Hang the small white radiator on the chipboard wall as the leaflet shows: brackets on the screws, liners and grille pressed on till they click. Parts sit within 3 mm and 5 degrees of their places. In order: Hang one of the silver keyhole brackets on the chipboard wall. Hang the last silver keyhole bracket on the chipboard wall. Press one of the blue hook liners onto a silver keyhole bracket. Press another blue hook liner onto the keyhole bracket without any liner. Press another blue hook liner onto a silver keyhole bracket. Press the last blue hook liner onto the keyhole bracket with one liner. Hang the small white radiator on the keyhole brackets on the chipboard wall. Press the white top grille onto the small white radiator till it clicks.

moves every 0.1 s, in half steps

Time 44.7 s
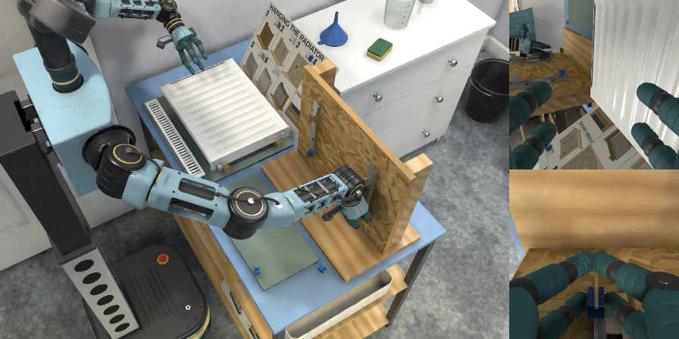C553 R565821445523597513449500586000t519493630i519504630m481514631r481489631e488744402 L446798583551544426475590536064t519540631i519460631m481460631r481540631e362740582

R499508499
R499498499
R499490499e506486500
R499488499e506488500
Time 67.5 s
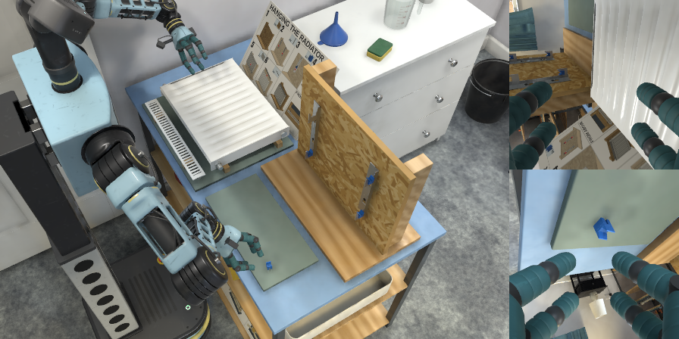C553 R492830418563576484558468575026t518479631i519521631m481521631r481479631e466745365 L446798583552544426475590536064t519540631i519460631m481460631r481540631e362740582

R522508514530544556500
R528512517531546555500
R534516519533546556500
R541522520533546556500
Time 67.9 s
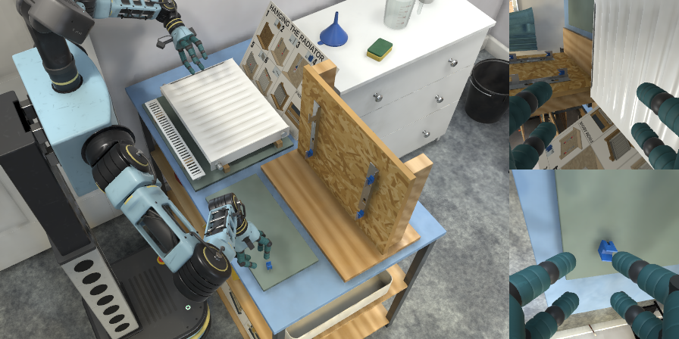C553 R495833421531594487584480551026t518479631i519521631m481521631r481479631e468740364 L446798583552544426475590536064t519540631i519460631m481460631r481540631e362740582

R548526524533544556500
R551526524530542554500
R539518519522530538500
R520508510514516520500
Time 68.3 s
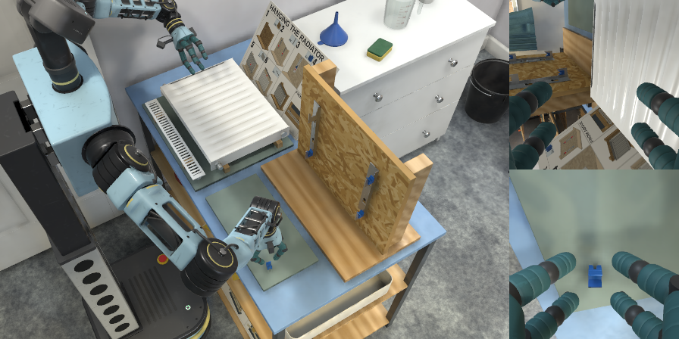C553 R502837425501600498596500529026t518479631i519521631m481521631r481479631e471741368 L446798583551544426475590536064t519540631i519460631m481460631r481540631e362740582

hold
hold
hold
R497514497e506502508
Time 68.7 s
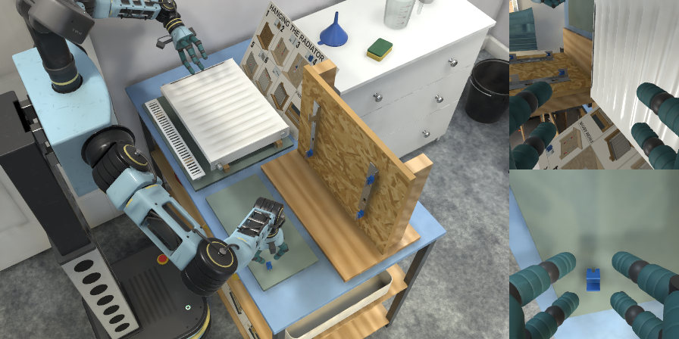C553 R502837426500600500596500528026t518479631i519521631m481521631r481479631e472741368 L446798583552544426475590536064t519540631i519460631m481460631r481540631e362740582

R498528496
R498540496
R497540497499500499500
R497534497
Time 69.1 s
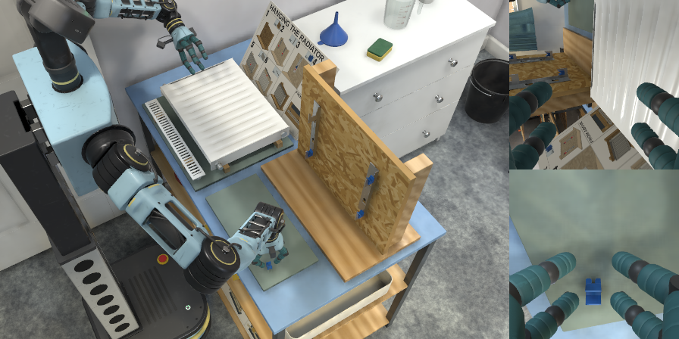C553 R502843425500600500596500528026t518479631i519521631m481521631r481479631e472743370 L446798583551544426475590536064t519540631i519460631m481460631r481540631e362740582

R497526497t500504500i500495500m500496500r500504500
R497516497
R499508499t500504500m500496500r500504500
Rt500504500i500495500m500496500r500504500
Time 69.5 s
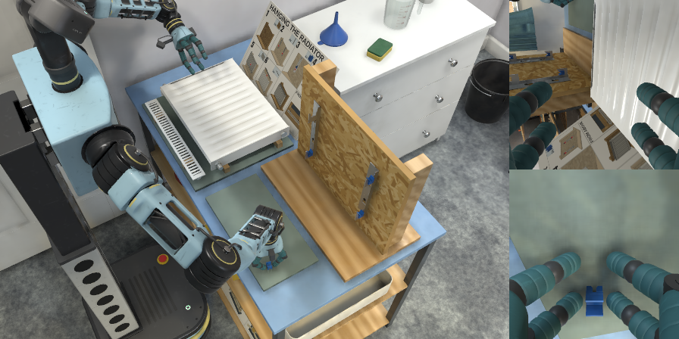C553 R502846425500600499596500528018t518483631i519517631m481518631r481483631e473745371 L446798583551544426475590536064t519540631i519460631m481460631r481540631e362740582

Rt500504500i500495500m500496500r500504500
Rt500504500i500495500m500496500r500504500
Rt500504500i500495500m500496500r500504500
Rt500504500i500495500m500496500r500504500
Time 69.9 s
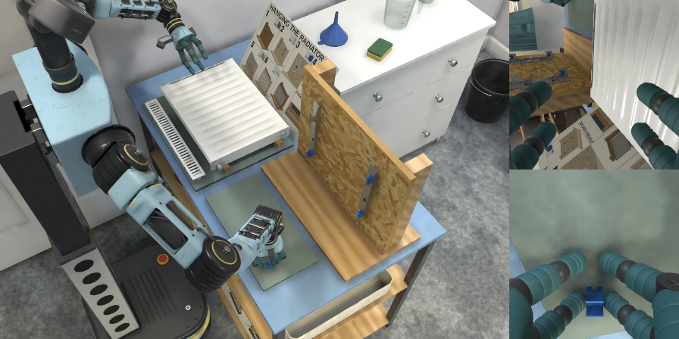C553 R502846425500600499596500528008t518488631i519511631m481514631r481486631e473745371 L446798583551544426475590536064t519540631i519460631m481460631r481540631e362740582

Rt500504500i500495500m500501500r500499500
R499500499t500504500i500495500m500501500r500499500
Rt500504500i500495500
Rt500504500
